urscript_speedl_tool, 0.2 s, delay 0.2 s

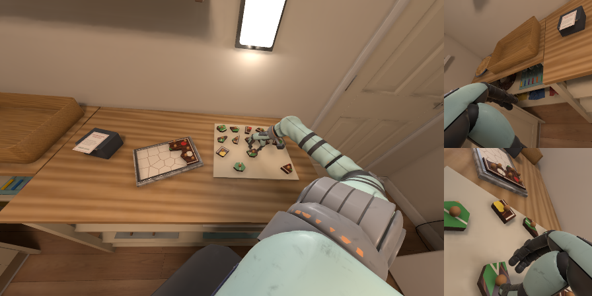R 210 523 495, 0 100 0, -89 0 46, 24, tips 12 21 104, 20 58 105, 5 58 105. L -520 276 -129, 0 100 0, 67 0 -74, 81, tips 13 10 103, 18 -89 104, 3 -90 105. Base. Head -42 42. Camera 578, 7 73 68, 100 -9 0

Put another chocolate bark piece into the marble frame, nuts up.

speedl(in_tool([0.000, 0.000, 0.034, 0.00, 0.00, 0.00]), a=5) # right
rq_move(178) # right
set_thumb([0.000, 0.000, 0.000]) # right
set_index([0.000, 0.000, 0.000]) # right
set_middle([0.000, 0.000, 0.000]) # right
speedl(in_tool([0.000, 0.000, 0.000, 0.00, 0.00, 0.00]), a=5) # left
rq_move(0) # left
set_thumb([0.000, 0.000, 0.000]) # left
set_index([0.000, 0.000, 0.000]) # left
set_middle([0.000, 0.000, 0.000]) # left
set_base([0.000, 0.000, 0.00])
set_head([0.00, 0.00])
